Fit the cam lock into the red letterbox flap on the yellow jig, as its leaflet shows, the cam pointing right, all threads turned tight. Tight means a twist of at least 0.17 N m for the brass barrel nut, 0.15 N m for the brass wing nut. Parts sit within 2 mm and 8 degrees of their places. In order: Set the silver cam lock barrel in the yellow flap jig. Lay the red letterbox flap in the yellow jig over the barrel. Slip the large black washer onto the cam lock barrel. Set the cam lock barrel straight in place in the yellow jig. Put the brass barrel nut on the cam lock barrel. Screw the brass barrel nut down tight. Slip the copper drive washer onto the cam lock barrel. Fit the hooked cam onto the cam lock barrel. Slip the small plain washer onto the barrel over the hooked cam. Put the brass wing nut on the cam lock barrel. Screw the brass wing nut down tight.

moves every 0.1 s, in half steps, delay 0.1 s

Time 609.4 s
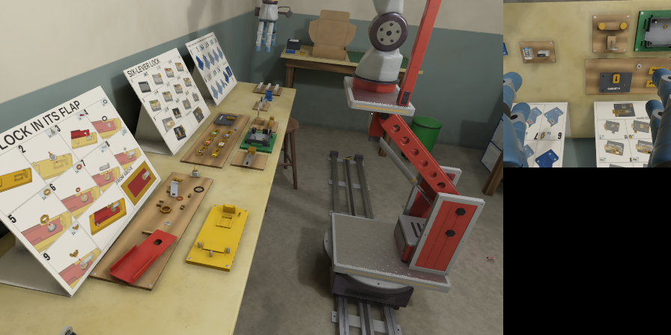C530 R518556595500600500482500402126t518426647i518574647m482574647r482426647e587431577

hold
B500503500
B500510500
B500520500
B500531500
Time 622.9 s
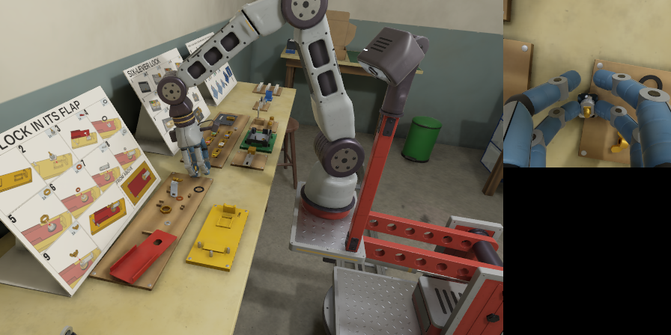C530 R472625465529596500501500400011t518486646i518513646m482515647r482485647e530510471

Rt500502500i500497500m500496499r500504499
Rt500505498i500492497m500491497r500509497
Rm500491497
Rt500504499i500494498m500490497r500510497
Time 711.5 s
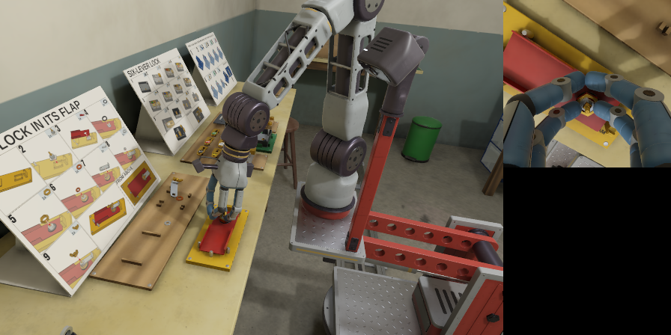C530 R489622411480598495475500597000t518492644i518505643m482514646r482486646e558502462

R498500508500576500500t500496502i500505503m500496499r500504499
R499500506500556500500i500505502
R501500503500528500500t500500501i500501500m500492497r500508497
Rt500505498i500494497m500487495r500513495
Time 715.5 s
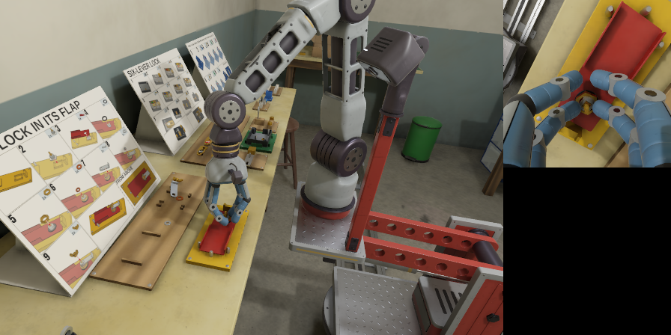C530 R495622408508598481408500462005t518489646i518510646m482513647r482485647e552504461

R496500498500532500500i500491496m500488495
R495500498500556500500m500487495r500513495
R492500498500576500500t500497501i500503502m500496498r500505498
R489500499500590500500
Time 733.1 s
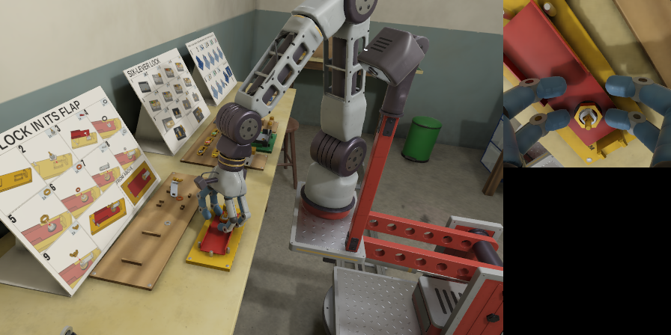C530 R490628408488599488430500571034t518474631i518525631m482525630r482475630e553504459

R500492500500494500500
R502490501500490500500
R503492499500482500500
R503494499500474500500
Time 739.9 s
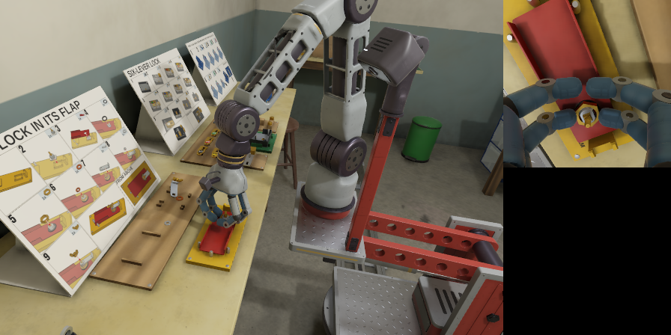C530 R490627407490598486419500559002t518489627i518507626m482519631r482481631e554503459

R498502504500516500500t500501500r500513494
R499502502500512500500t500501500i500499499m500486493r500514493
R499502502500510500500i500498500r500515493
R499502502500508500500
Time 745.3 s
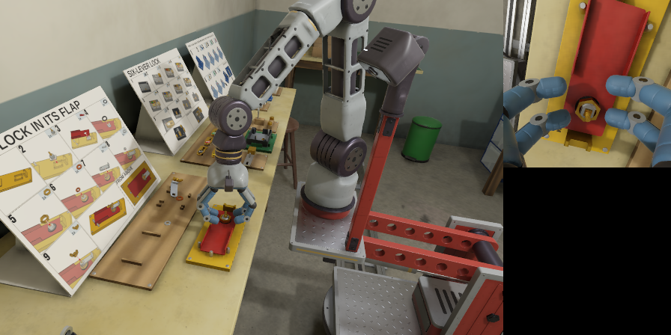C530 R494625407502598483400500491032t518476630i518524631m482524631r482476631e553504460

R497502501500520500500t500506498i500491496m500491496r500509496
R496502500500526500500t500501500i500498500m500499500r500502500
R496500498500530500500t500502499i500496499m500496499r500504499
R496502498500532500500t500504499i500492498m500492498r500508498
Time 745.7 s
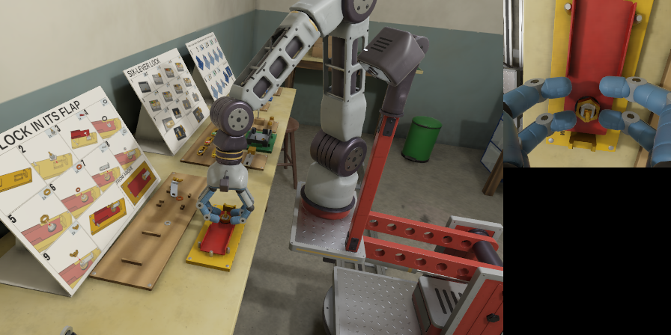C530 R493625407499598483400500506025t518479630i518519629m482520630r482481629e553504460

R498504499500530500500t500500501i500502501m500502501r500498501
R497506501500526500500
R497506501500516500500
R498506499
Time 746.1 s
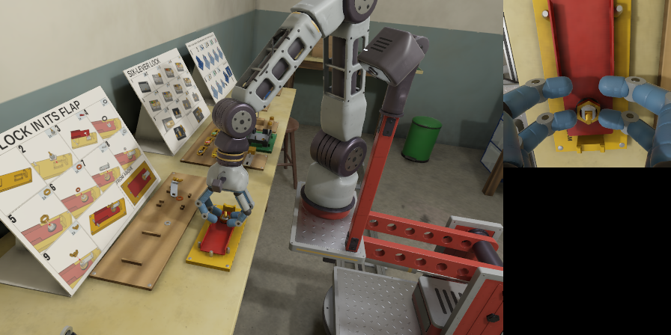C530 R492626407496598483403500524025t518479631i518520630m482521630r482480630e553504460

hold
hold
hold
R500502500t500504500i500497500m500497500r500503500
Rt500506500i500495500m500495500r500505500
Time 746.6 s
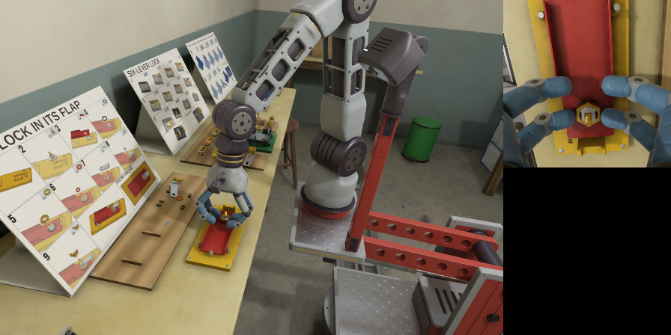C530 R492627407496598483403500524025t518480631i518521630m482521630r482479630e553504459

hold
Rt500503500i500495500m500495500r500505500
R500502500t500502500i500496500m500499500r500504500
R500504500500502500500t500502500m500500499r500499500
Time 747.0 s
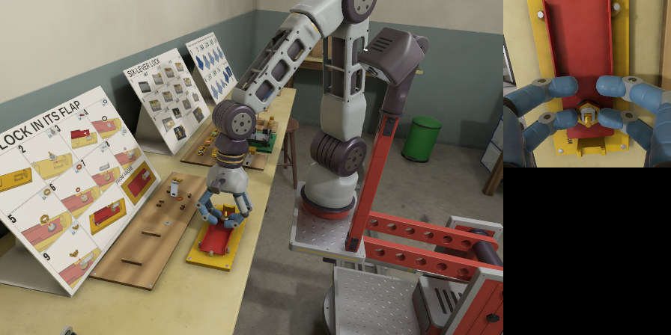C530 R492627407496598483403500524014t518485631i518515630m482518631r482483631e553504459

R499504502500510500500t500499499i500498499m500496498r500503498
R497504501500518500500t500502497i500494497m500491496r500508496
R497502501500524500500t500500498i500497498m500493498r500506498
R497502501500524500500t500501499
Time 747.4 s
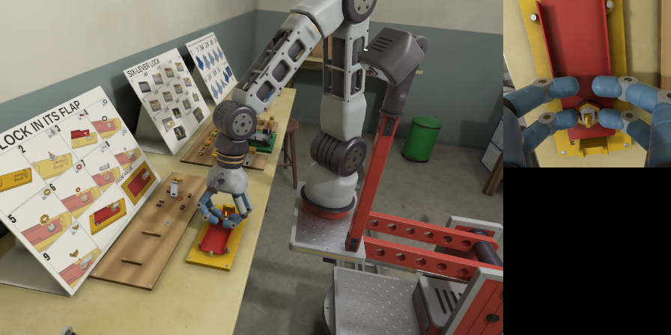C530 R492627407494599484406500534008t518487629i518510628m482519630r482483630e553504459

R497502501498524499500i500499499m500492497r500508497
R497502501498524499500t500501500i500498499m500491496r500509496
R497502501500520500500m500490496
R499502502500514500500t500502499i500497499m500489495r500511495
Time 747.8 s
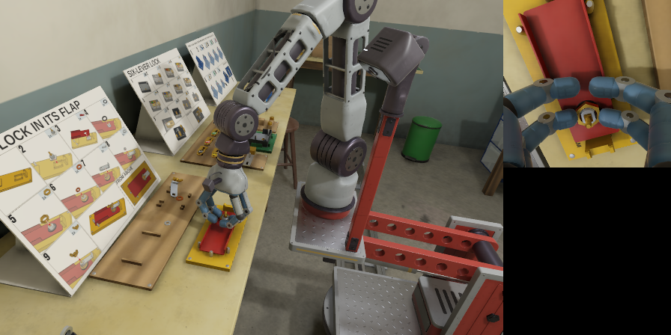C530 R491627407492598485412500548006t518487629i518509627m482519631r482482631e553504459

R499502502500510500500t500502499i500497499m500488495
R499502502500510500500t500502499i500497499m500487494r500512494
R499502502500510500500t500502499i500497498m500486493r500513493
R501502503500510500500m500485493r500514493
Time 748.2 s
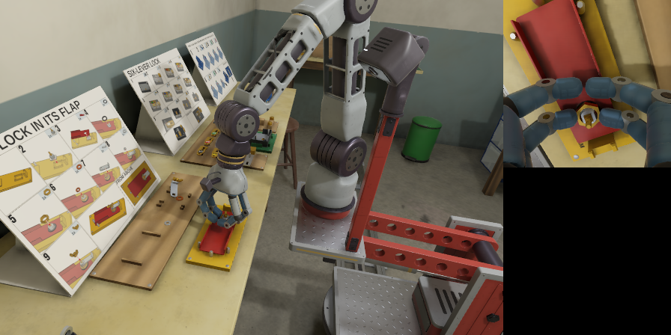C530 R491627407491598485416500554000t518490627i518505626m482519631r482482631e553504459

R501502503500510500500m500484492
R501502503500510500500m500485493
R501502503500510500500i500501500m500486493r500513493
R501504503500510500500t500499500i500501501r500512494
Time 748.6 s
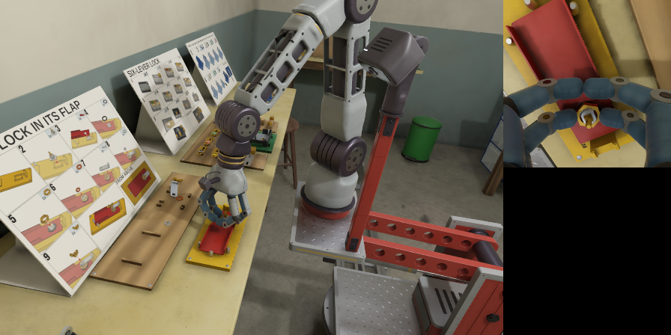C530 R490627407490598486419500558000t518490627i518505625m482520632r482482631e554503459

R501504503501508498500i500502501m500487493
R501504503501510498500t500499501m500487494
R501502503498510499500r500511495
R501502503498510499500
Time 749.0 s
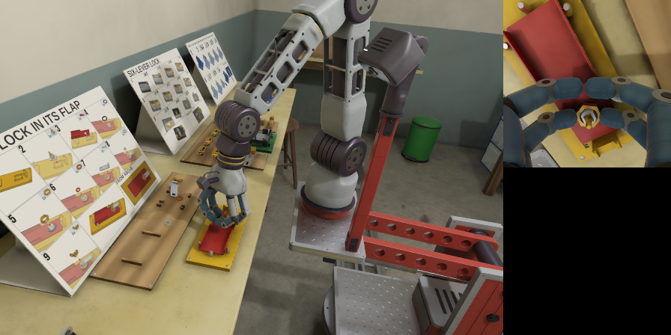C530 R490627407489598486422500563002t518489628i518507626m482520632r482482631e554503459

R500504504500510500500r500512494
R502504505500510500500
R503504503500510500500
R503504503500510500500
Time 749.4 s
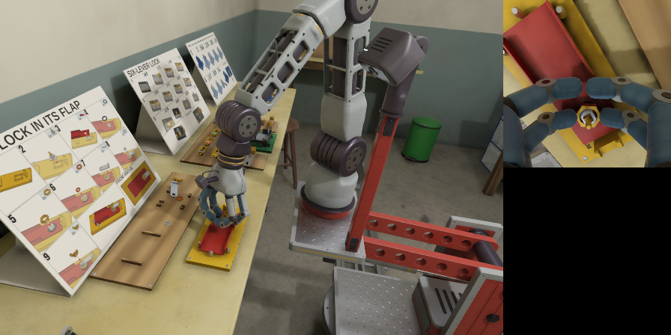C530 R490627408488598487426500567002t518489628i518507626m482520632r482482631e554503459

R500504504501516498500
R500504504501522498500
R500504504500524500500
R499504502500522500500i500499500
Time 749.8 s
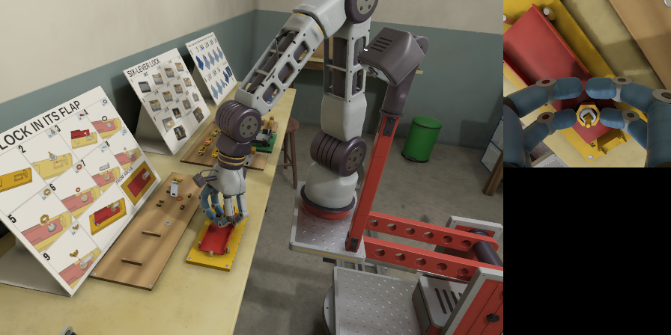C530 R490627408487599489435500576002t518489628i518507626m482520631r482482631e554503459

R499504502500516500500m500486494r500513494
hold
Rt500500499
Rm500487494
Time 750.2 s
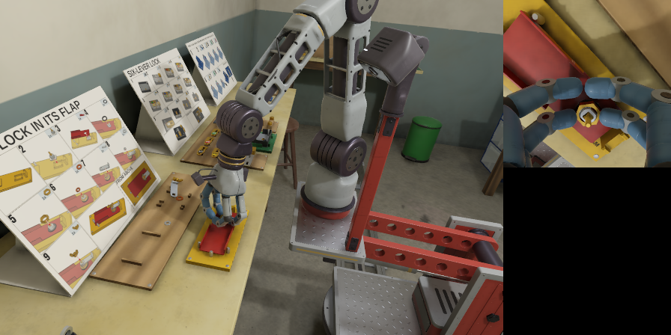C530 R489627409486599490440500580001t518489627i518506626m482520631r482482631e554503459

hold
R503504499500496500500t500499501i500502501m500488495r500511495
R503506499500490500500t500494502i500509503m500495497r500504497
R503508499500484500500t500488504i500516504m500502499r500496499
R503510499497484501500t500488503i500517504m500505500r500493500
R501508498497486501500i500512502m500506501r500493501
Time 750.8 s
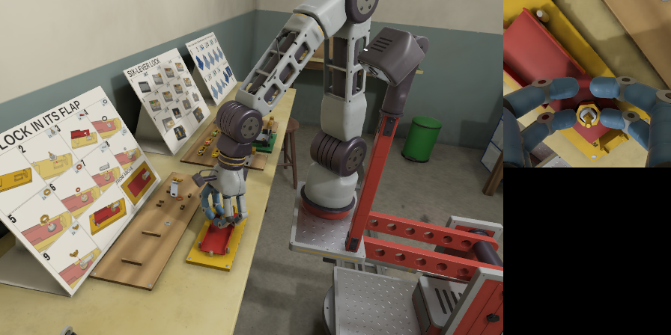C530 R490628408487599489434500575020t518481630i518516629m482520630r482480630e553504459

R501506498500490500500m500506501
Rm500502500r500498500
hold
R500498500
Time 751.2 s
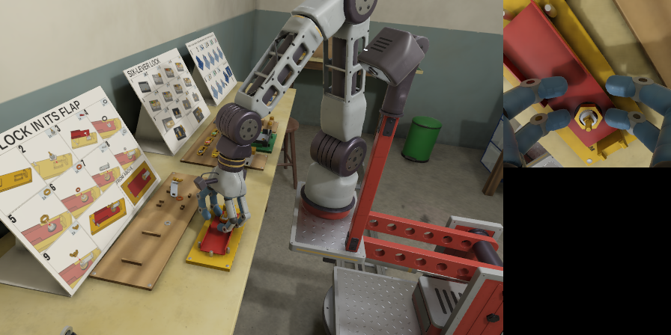C530 R490629408488599488430500571034t518475631i518525631m482525631r482475631e553504459

hold
R500496500
R500496500
R500492500500498500500
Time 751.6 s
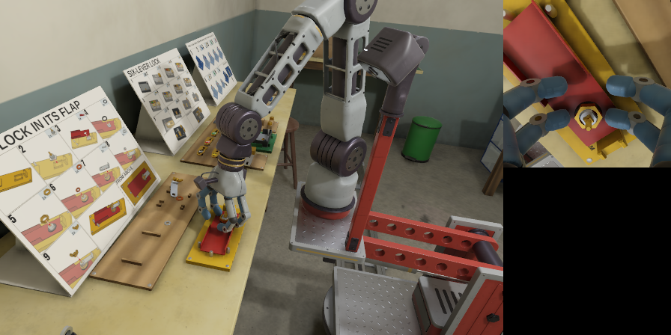C530 R490628408488599488430500571034t518475631i518525631m482525631r482475631e553504459

R502492501500492500500
R503492499500484500500
R503494499500478500500
R503494497500472500500
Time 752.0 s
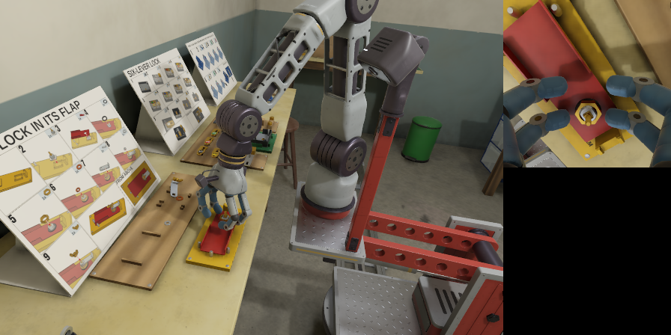C530 R490626408489599487423500564034t518475631i518525631m482525631r482475631e554503460

R505496498500468500500
R505498498500464500500
R504498500500464500500
R503498499500464500500
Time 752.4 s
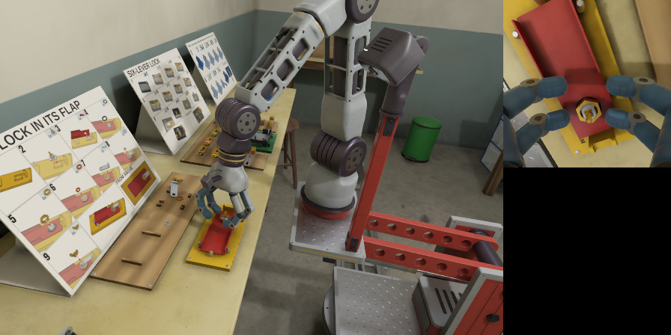C530 R492626407493599485410500544034t518475631i518525631m482525631r482475631e554503460

R503498497500466500500
R505500498500466500500
R505500498500464500500
R505500498500464500500
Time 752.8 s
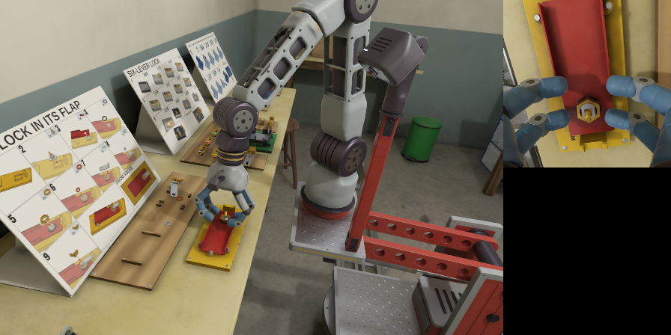C530 R493626407496599483403500524034t518475631i518525631m482525631r482475631e554503460

R505498498498464499500
R504498500500466500500
R503500499500470500500
R503500497500476500500
